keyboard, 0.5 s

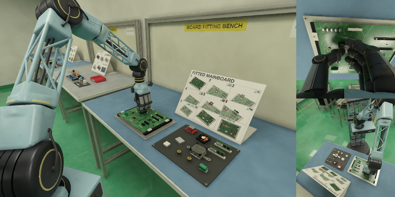R -61 478 926, 2 100 -3, 63 -4 -77, 5, tips 0 -13 175, 30 8 177, 0 15 179, -30 8 177. Base. Camera 527, -2 41 91, 100 5 0

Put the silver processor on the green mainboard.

> d2 w2 x5
